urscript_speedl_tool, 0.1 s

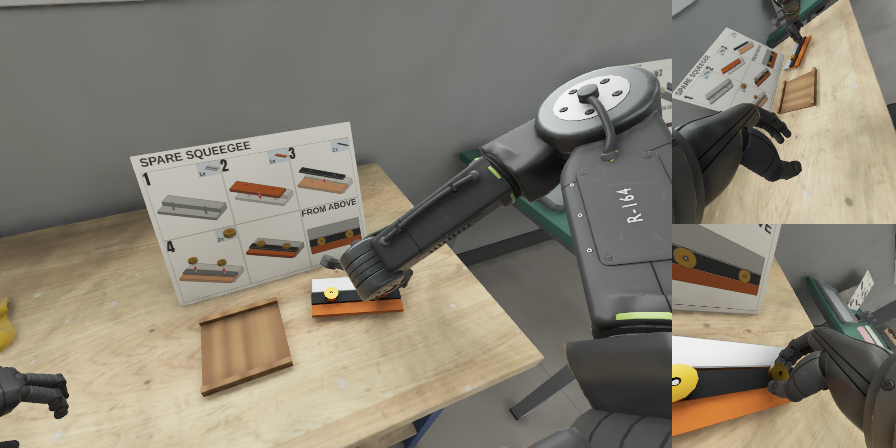R 91 506 352, -1 100 1, 56 0 83, 20, tips 13 22 105, 20 54 105, 6 54 106, -9 36 47, -18 35 43. L -353 412 96, 0 100 0, -57 0 -82, 34, tips 12 -16 104, 20 -62 105, 5 -62 105, -8 -34 56, -18 -33 50. Base. Head -20 43. Camera 1423, 0 68 73, 100 0 0

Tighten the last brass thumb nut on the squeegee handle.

speedl(in_tool([-0.002, 0.005, 0.001, -0.02, -0.01, -0.05]), a=5) # right
rq_move(239) # right
set_thumb([-0.011, -0.061, 0.025]) # right
set_index([0.005, 0.020, 0.005]) # right
set_middle([0.004, 0.033, 0.015]) # right
set_ring([0.000, 0.000, 0.000]) # right
set_little([0.000, 0.000, 0.000]) # right
speedl(in_tool([0.000, 0.000, 0.000, 0.00, 0.00, 0.00]), a=5) # left
rq_move(149) # left
set_thumb([0.000, 0.000, 0.000]) # left
set_index([0.000, 0.000, 0.000]) # left
set_middle([0.000, 0.000, 0.000]) # left
set_ring([0.000, 0.000, 0.000]) # left
set_little([0.000, 0.000, 0.000]) # left
set_base([0.000, 0.000, 0.00])
set_head([0.00, 0.00])
